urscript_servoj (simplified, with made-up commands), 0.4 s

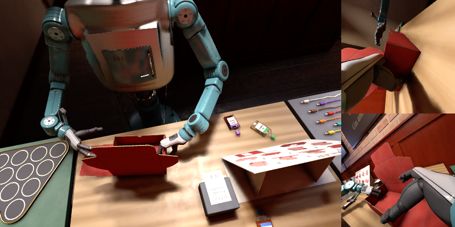R joints 0 29 -3 102 105 -53 -11, 414 -155 131, -12 93 -34, 97 18 16, 96, tips 15 -16 121, 21 109 123, 4 109 124. L joints 20 32 -33 94 79 -41 -93, 482 111 21, 53 -24 -81, 4 97 -26, 5, tips 17 -40 122, 21 -58 124, 4 -61 125. Torso joints 277. Base. Camera 785 152 808, -57 0 -82, 8 100 -6
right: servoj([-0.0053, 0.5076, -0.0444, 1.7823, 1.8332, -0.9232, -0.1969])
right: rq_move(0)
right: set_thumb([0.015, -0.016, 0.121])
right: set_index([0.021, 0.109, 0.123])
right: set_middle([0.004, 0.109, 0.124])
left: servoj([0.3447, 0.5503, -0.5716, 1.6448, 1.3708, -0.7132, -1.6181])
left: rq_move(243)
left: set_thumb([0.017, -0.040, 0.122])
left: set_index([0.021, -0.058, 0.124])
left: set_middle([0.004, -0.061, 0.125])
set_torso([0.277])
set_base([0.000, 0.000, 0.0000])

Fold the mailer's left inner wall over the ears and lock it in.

right: servoj([0.1083, 0.7068, -0.0383, 1.8040, 1.7880, -1.0711, -0.1901])
right: set_thumb([0.016, -0.016, 0.121])
left: servoj([0.3152, 0.5396, -0.5704, 1.6308, 1.3829, -0.6666, -1.7125])
left: rq_move(255)
left: set_thumb([0.018, -0.059, 0.114])
left: set_index([0.020, -0.047, 0.119])
left: set_middle([0.004, -0.051, 0.121])
set_base([0.000, 0.000, -0.0001])
